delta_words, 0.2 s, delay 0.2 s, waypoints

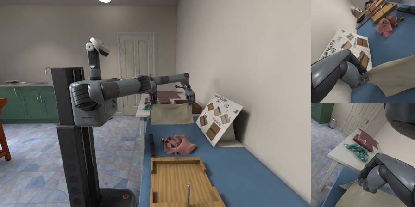R -32 333 1301, 0 99 16, 14 -16 98, 0, tips 16 34 121, 23 45 123, 6 46 124, -13 47 121. L 303 334 1297, 10 100 0, -32 4 95, 0, tips 17 -34 123, 24 -48 124, 6 -46 124, -13 -47 121. Base. Camera 502, 0 25 97, 100 0 0

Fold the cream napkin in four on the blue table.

R up 64 away 31 tipaway 16t504525489i499485492m500493496r499500500 L right 1 up 65 away 31 tipright 9t504470487i499517492m500507496r500500500 B500500500
